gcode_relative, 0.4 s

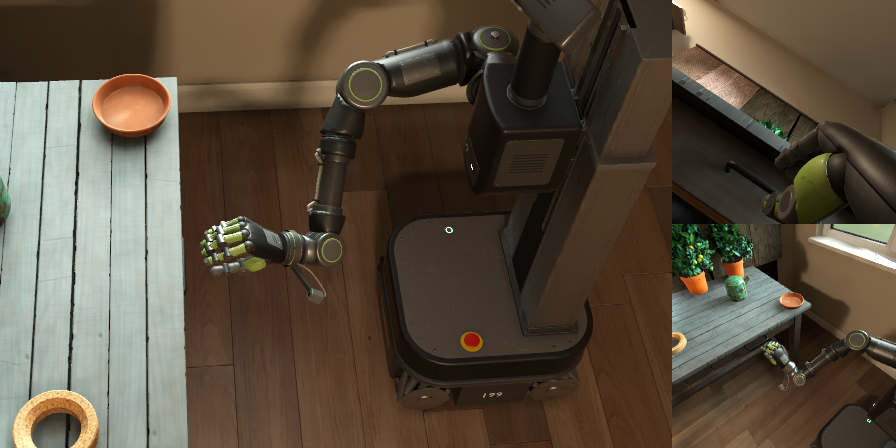R 600 187 37, 94 23 -24, 24 -1 97, 30, tips 16 27 113, 25 73 114, 6 74 114, -11 73 111, -28 75 99. Camera 602 1191 1599, -12 -56 -82, -99 11 7

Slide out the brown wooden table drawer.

G91 G1 X7.0 Y-0.1 Z0.1 A0.0 B0.0 C0.0 S30.2
